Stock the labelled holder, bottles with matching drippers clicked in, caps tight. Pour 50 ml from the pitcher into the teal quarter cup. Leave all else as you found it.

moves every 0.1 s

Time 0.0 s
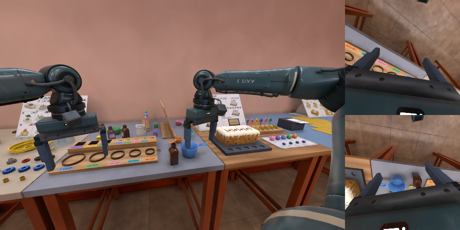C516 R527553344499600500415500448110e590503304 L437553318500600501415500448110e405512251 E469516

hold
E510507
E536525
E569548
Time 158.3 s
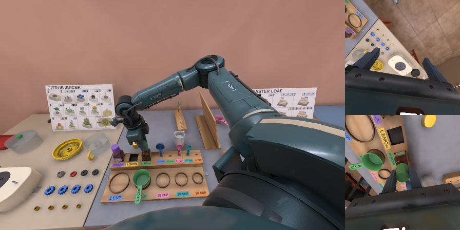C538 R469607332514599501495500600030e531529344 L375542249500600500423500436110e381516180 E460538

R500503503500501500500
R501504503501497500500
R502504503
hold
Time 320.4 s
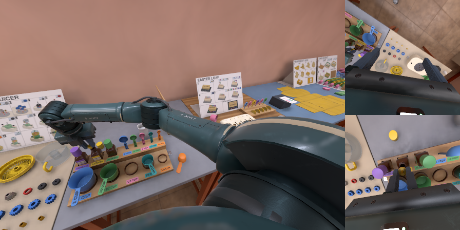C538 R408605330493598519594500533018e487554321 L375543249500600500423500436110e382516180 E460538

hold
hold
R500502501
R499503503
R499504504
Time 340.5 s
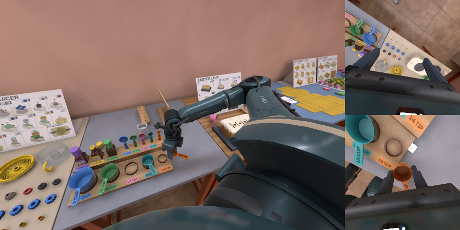C538 R500623332500600500544499590045e571544339 L375543249500600500423500436110e382516180 E460538

R480499501500539500500
R480501501500539500500
R479504502501537500500
R479507502500534500500e477503506
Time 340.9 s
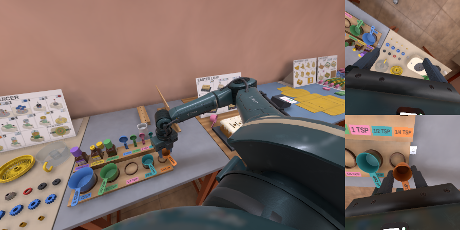C538 R491624333501600501585499553045e563546342 L375543249500600500423500436110e382516180 E460538

R484510501500526500500
R491511501500517500500
R497509500500509500500
hold
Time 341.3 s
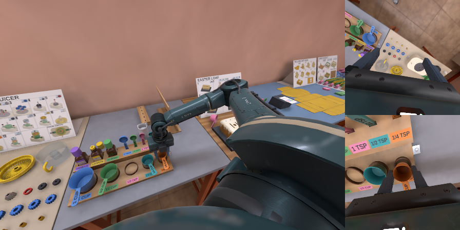C538 R487628333501600500595499533045e557548343 L375543249500600500423500436110e382516179 E460538

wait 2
R500501501
R500502502499500500500
R501504502
R500504502499500500500
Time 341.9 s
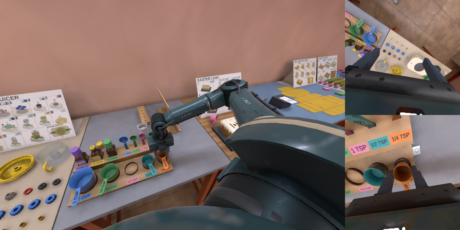C538 R487629334500600500595500533045e557548343 L375543249500600500423500436110e382516180 E460538

R500505501
R500505500
R501505500
R500505500
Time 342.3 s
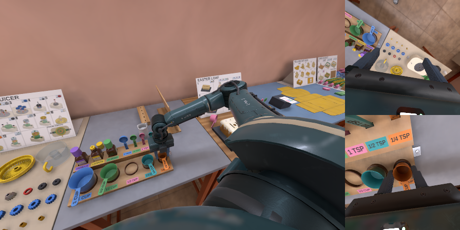C538 R488631334501600499595500533045e557549343 L375543249500600500423500436110e382516180 E460538

R500506500
R500506500
R500505500
R500500500
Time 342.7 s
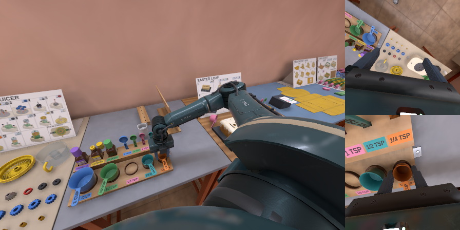C538 R487633334500600499595500533045e556550343 L375543249500600500423500436110e381516180 E460538

hold
hold
hold
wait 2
R500500500500500500511
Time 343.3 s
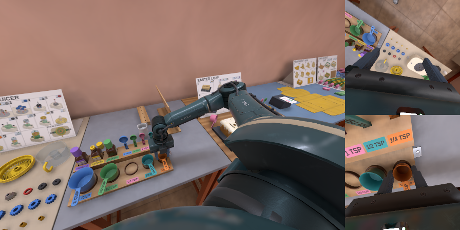C538 R488633334501600499595500533045e557550343 L375543249500600500423500436110e382516180 E460538

hold
hold
hold
R500498500
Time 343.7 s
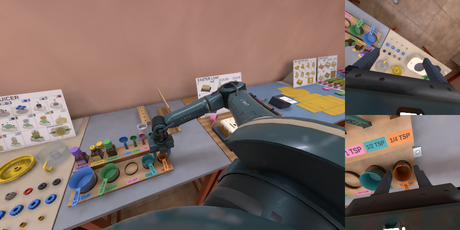C538 R488633334501600499595500533056e557550343 L375543249500600500423500436110e382516180 E460538

R500488500
R500475500
R499459501
R499448501
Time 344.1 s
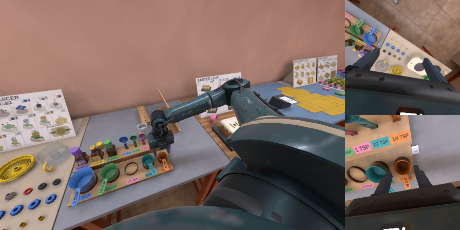C538 R487623334500600499595500533056e559546343 L375543249500600500423500436110e382516180 E460538

R500447501501500500500
R501454500
R500467500500500500500e504485499
R500479500
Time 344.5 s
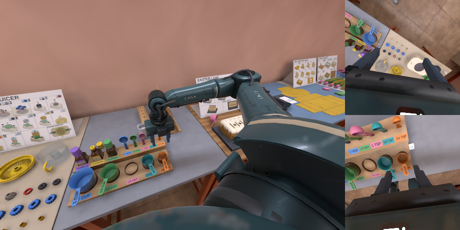C538 R488604334500600500595500533056e562539342 L375543249500600500423500436110e382516180 E460538

R500490500
hold
hold
hold
B502498497
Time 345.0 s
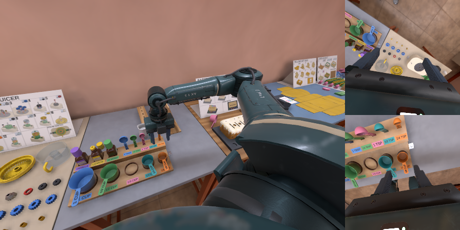C538 R488601334500600500595500533056e562538342 L375544249500600500423500436110e382516179 E460538

B508493487
B517485472
B525477459
B531471449
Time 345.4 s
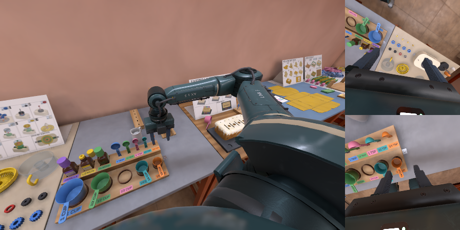C538 R488601334500600500595500533056e562538343 L375544249500600500423501436110e382516180 E460538

B535467442
B536465439
B535466441
B532470447
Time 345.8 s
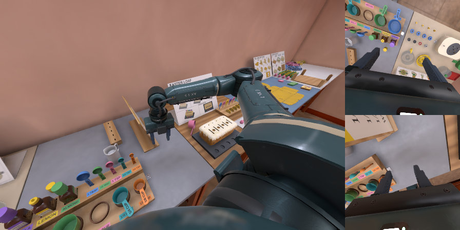C538 R488601334500600500595500533056e562538342 L375544249500600500423500436110e382516179 E460538

B526476456
B519483469
B510491483
hold
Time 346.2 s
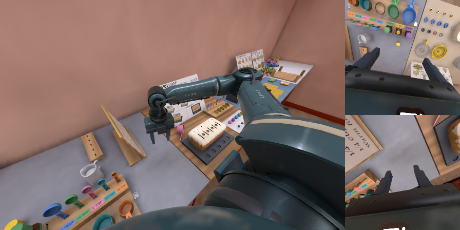C538 R488602334500600499595500533056e562538342 L375544249500600499423500436110e381516179 E460538

hold
hold
R500500501
hold
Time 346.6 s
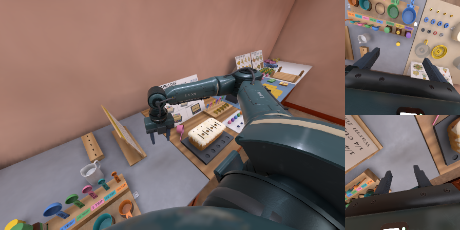C538 R488601334500600500595500533056e562538342 L375544249500600500423500436110e382516179 E460538

hold
hold
E502500
E518500
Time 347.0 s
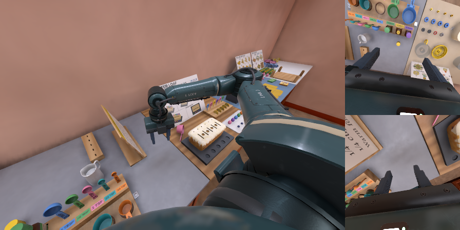C538 R488601334500600500595500532056e563538342 L375544250500600500423500437110e381516180 E461538

E547500
E582500
E611500
E625500
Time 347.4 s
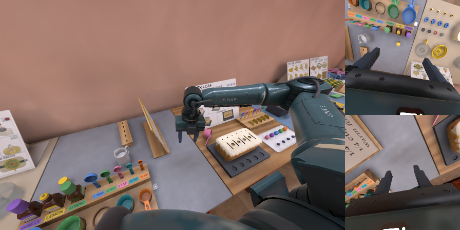C538 R525601332500600500600500498056e598538315 L390544291500600500406500466110e373516223 E480538

E622500
E601500
E566500
hold
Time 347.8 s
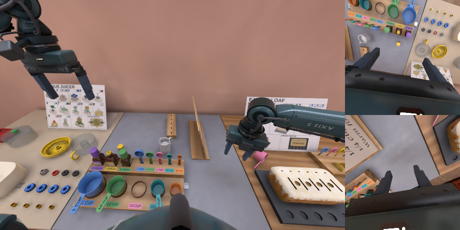C538 R565601314500600500591500459056e625538269 L425544330500600500400500507110e382516275 E504538

hold
hold
hold
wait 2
R508503501501499500523
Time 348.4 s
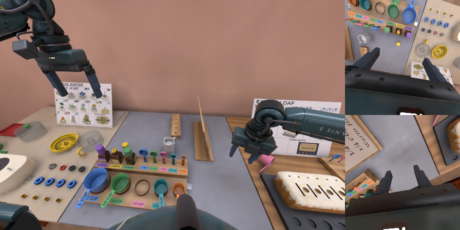C538 R567601312500600500590500456056e626538266 L428544332500600500400500509110e383516278 E505538

R518506503502497501500
R532509507504492503500
R543512509507487504500
R554514512510482507500
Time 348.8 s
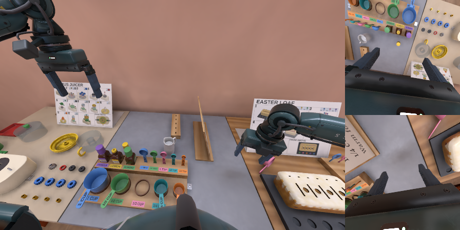C538 R579605315496600506594506467079e631540255 L428544332500600500400500509110e383516278 E505538

R559514513512477510500
R558514512513475512500
R554514511512475512500
R553515511510475512500
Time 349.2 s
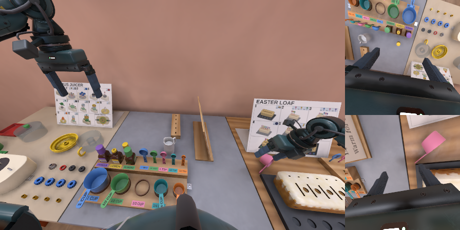C538 R604611320475595517597525503079e635543239 L428544332500600500400500509110e383516278 E505538

R554517510509476513500
R549519509507480511500
R541518507505485508500
R530514505503490505500e494507522
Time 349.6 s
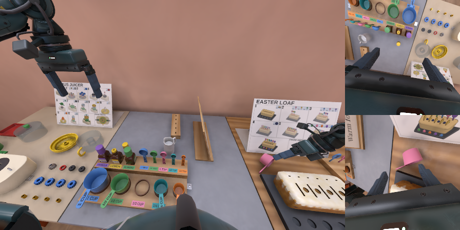C538 R624618324455588516586539533079e634547245 L428544332500600500400500509110e383516278 E505538

R520511503501495502500
R511506502501498500500
R504503501
R502500500500500500500
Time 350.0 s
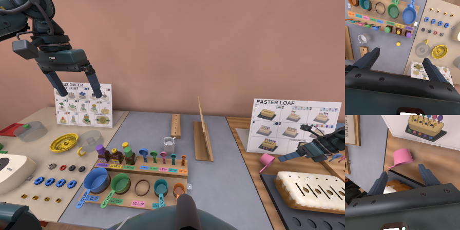C538 R630621324452586515584540538079e632549249 L428544332500600500400500509110e383516278 E505538

hold
R500500500
hold
R499503501
R498508502
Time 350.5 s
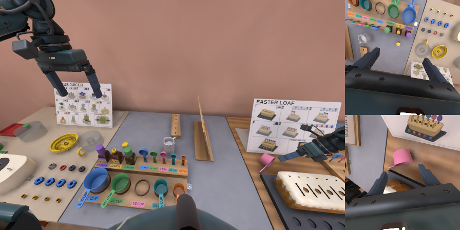C538 R630622325452586515584540537079e632549250 L428544332500600500400500509110e383516278 E505538

R495514503501500500500
R491519504
R489521504501500501500
R489520504
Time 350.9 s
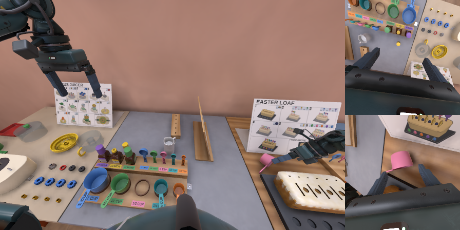C538 R627629326451586516583540538079e631552252 L428544332500600500400500509110e383516278 E505538

R491515503
R494510502
R496506501
hold
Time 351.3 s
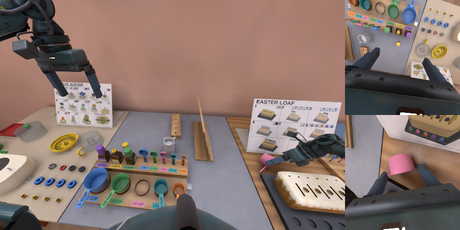C538 R624634327451586516583540538079e630554254 L428544332500600500400500509110e383516278 E505538

hold
hold
R500501501
R499503501
R499503501
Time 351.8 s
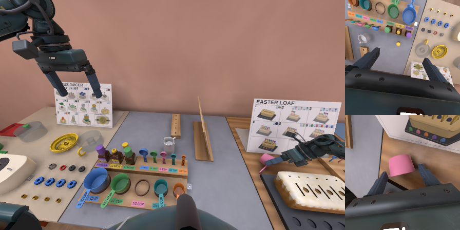C538 R623635327451586516583540538079e630554254 L428544332500600500400500509110e383516278 E505538

R500501500500500500496
hold
R500500500500500500496
hold
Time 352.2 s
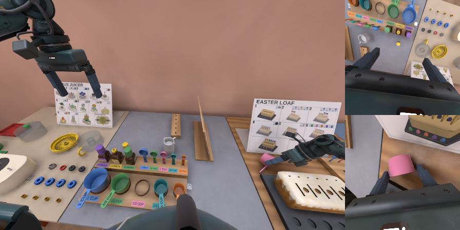C538 R623635328451586516583540538071e630555254 L428544332500600500400500509110e383516278 E505538

R500500500500500500496
hold
R501500500500500500496
hold
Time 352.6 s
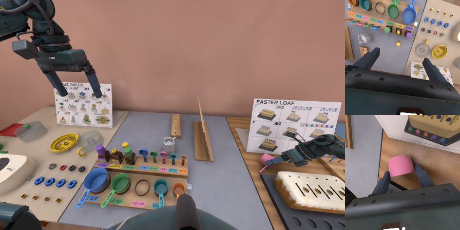C538 R624635328451586516583540538063e630555254 L428544332500600500400500509110e383516278 E505538

R500500500500500500496
hold
R500498500500500500496
R500488500
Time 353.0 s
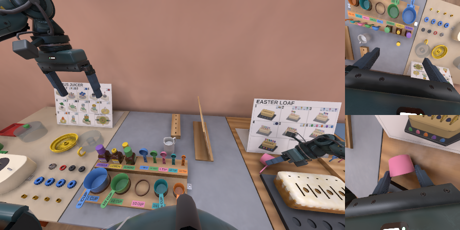C538 R623634327451586516583540538061e630555254 L428544332500600500400500509110e383516278 E505538

R497478500499500499496
R483478503496501495500
R466485504491503491500
R454494499485504487500
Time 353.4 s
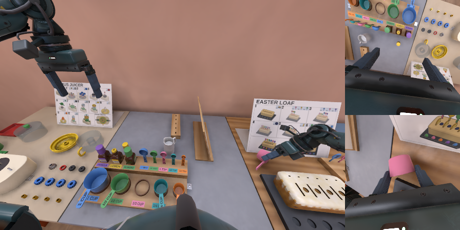C538 R614627328460591509588535532061e631550253 L428544332500600500400500509110e383516278 E505538

R451501491480505485500e492489523
R453504483478506484500e488489530
R457502478477507483500
R460500474476507484500
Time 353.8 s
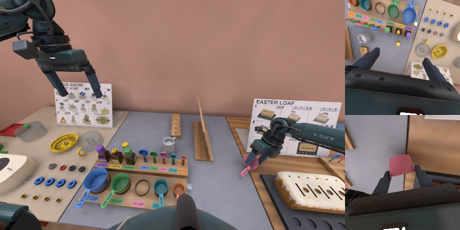C538 R594628321483597481597520515061e627545264 L428544332500600500400500509110e383516278 E505538

R461498471475507485500
R460497466475506487500
R460496464476506489500
R465498465480505491500
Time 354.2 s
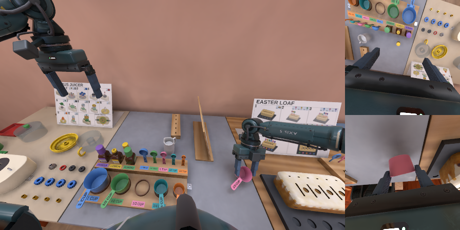C538 R578627306497586450600504501061e618546277 L428544332500600500400500509110e383516278 E505538

R471501470486503494500
R481505479491502497500
R490508488495502499500
R496506496
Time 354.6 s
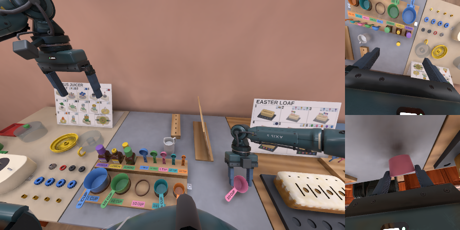C538 R571629299499580440600500498061e613549281 L428544332500600500400500509110e383516278 E505538

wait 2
R500500500
hold
R500502500
R500505500
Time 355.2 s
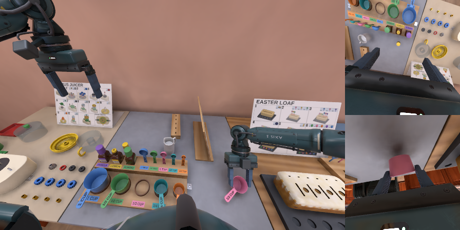C538 R571629299499580440600500498061e613549281 L428544332500600500400500509110e383516278 E505538

R500506500
R500506501
R500506501
R500504502
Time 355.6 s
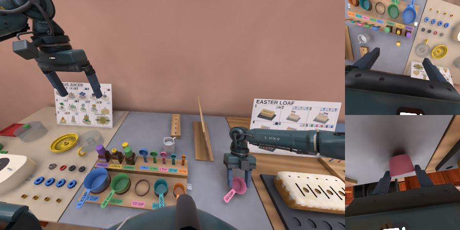C538 R571632299499580440600500498061e612551282 L428544332500600500400500509110e383516278 E505538

R500502504
R500500499
hold
hold
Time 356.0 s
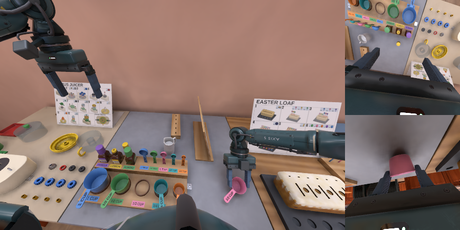C538 R570632299499580440600500498061e612551282 L428544332500600500400500509110e383516278 E505538

hold
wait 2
R500500501
R500501503
R500502504499500501500
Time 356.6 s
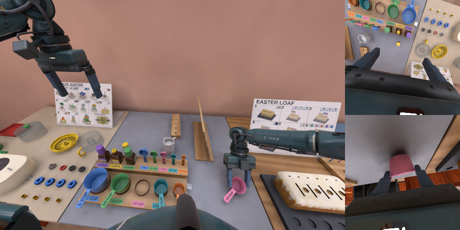C538 R571632300499580440600500498061e612551282 L428544332500600500400500509110e383516278 E505538

R500502505
R500503506
R500503506
R500503505
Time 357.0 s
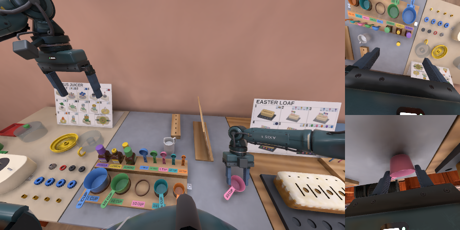C538 R571633302498579439600500498061e610552283 L428544332500600500400500509110e383516278 E505538

R500503505
R500503504
R500503502
R500504501
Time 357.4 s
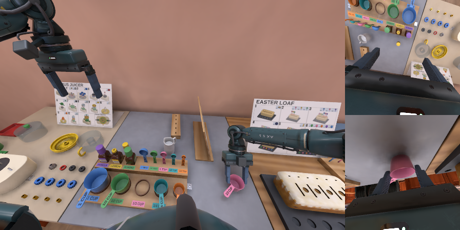C538 R571633303498579439600500498061e610552284 L428544332500600500400500509110e383516278 E505538

hold
hold
R501500500
hold
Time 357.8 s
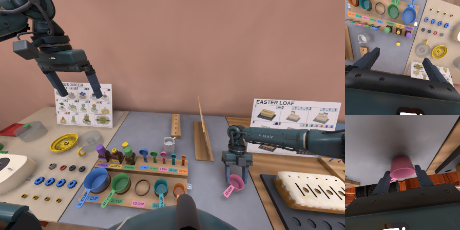C538 R571634303498579439600500498061e610552284 L428544332500600500400500509110e383516278 E505538

R500500500
hold
hold
hold
R500500500500500500519
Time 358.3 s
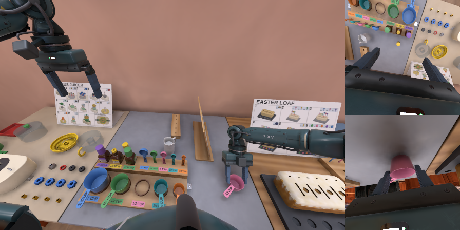C538 R571634303498580439600501498061e610552284 L428544332500600500400500509110e383516278 E505538

hold
hold
hold
hold
hold
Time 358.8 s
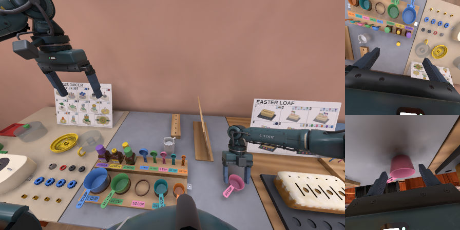C538 R571634303498580439600501498080e610552284 L428544332500600500400500509110e383516278 E505538

R500494503
R500482507
R500477507507505499500
R498483503518515497500
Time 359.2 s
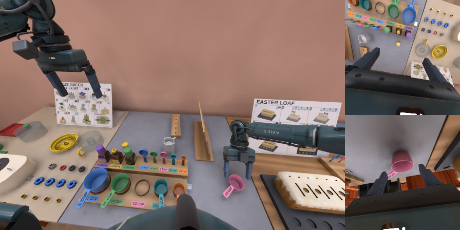C538 R570627305496584446600500492080e612549283 L428544332500600500400500509110e383516277 E505538

R499490500526523495500
R499494499529526493500
R500495498526525492500
R500495498522521491500
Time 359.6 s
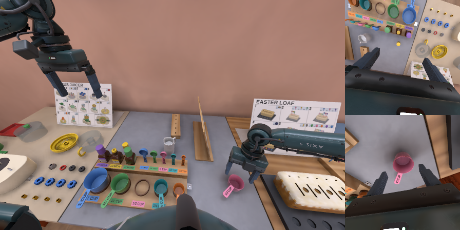C538 R570624305493599485590499457080e624542268 L428544332500600500400500509110e383516278 E505538

R500495498517517492500
R500495498511512494500
R501496498506507497500
hold
